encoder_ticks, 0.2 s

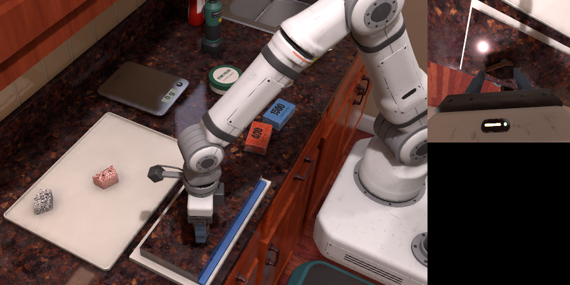R joints -48 24 116 0 41 20, 368 347 83, -1 0 -100, 47 -88 0, 65. Torso joints 556. Camera 40 919 996, 33 -62 -71, -87 -49 2
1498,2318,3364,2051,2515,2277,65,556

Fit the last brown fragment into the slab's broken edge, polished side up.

1498,2323,3366,2051,2509,2277,56,556
